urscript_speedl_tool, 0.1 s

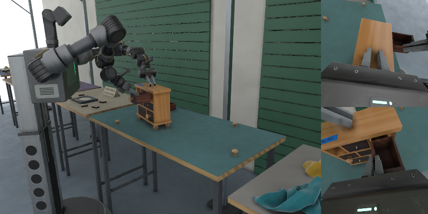R -154 354 1532, 68 64 36, 47 0 -88, 5. L -63 316 1642, 31 63 -71, -92 1 -40, 19. Base. Camera 574, -1 27 96, 100 3 0

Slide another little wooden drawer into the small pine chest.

speedl(in_tool([0.024, -0.012, 0.043, 0.02, -0.07, 0.03]), a=5) # right
rq_move(254) # right
speedl(in_tool([0.000, 0.000, 0.000, 0.00, 0.00, 0.00]), a=5) # left
rq_move(210) # left
set_base([0.000, 0.000, 0.00])
